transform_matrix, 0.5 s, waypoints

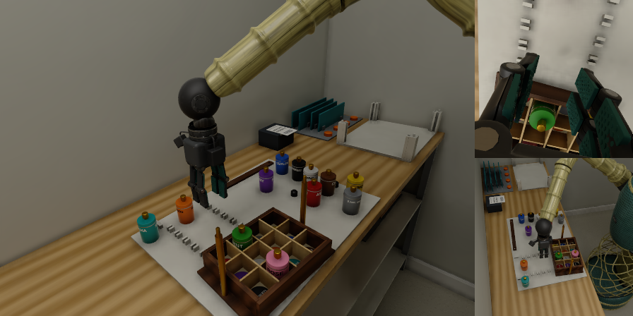R 698 184 1011, 0 1 -100, 4 -100 -1, 44. Base. Camera 187 482 1390, 71 -54 -44, -63 -78 -6
matrix: 0.999 0.043 0.000 0.698 0.043 -0.999 0.009 0.184 0.000 -0.009 -1.000 1.011; gripper: 0.044
base: 0.000 0.000 0.000

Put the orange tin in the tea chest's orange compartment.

matrix: 0.999 0.043 0.005 0.818 0.043 -0.999 0.010 0.201 0.005 -0.010 -1.000 0.990
